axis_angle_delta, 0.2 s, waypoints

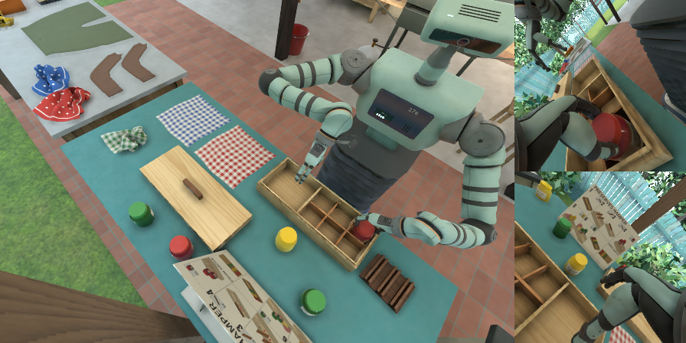R 456 -104 980, 0 0 -100, 100 0 0, 81, tips 13 -10 103, 18 89 104, 3 90 105. L 418 157 870, 0 0 -100, -14 99 0, 48, tips 13 -12 105, 17 -72 106, 3 -74 105. Base. Camera 934 40 1646, -44 -33 -83, -68 73 7

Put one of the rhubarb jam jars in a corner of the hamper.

right position: 0.0 0.0 0.0
left position: 0.0 0.0 0.0; rotation: -0.88 -0.46 -0.10 0.1; gripper: 3.5; thumb: -0.1 0.0 0.0; index: 0.0 0.1 0.0; middle: 0.0 0.1 0.0
